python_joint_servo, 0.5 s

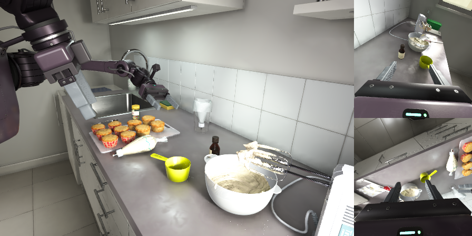R joints 128 29 -90 104 -79 26 -36, 459 -11 291, 24 27 -93, -49 86 12, 63. L joints 93 106 -96 111 -26 28 -96, 512 393 178, 73 -55 -41, -54 -83 16, 85. Torso joints 729. Camera 716 -378 410, -20 92 -33, 98 21 1
right.servo_j([2.236, 0.507, -1.576, 1.822, -1.382, 0.454, -0.620])
right.gripper.move(0.063)
left.servo_j([1.622, 1.850, -1.672, 1.940, -0.453, 0.489, -1.678])
left.gripper.move(0.085)
torso.move(0.729)

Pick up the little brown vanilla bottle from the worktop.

right.servo_j([2.355, 0.152, -1.922, 1.361, -1.448, 0.757, -0.691])
right.gripper.move(0.049)
left.servo_j([1.516, 1.481, -1.896, 1.594, 0.034, 0.526, -1.731])
left.gripper.move(0.077)
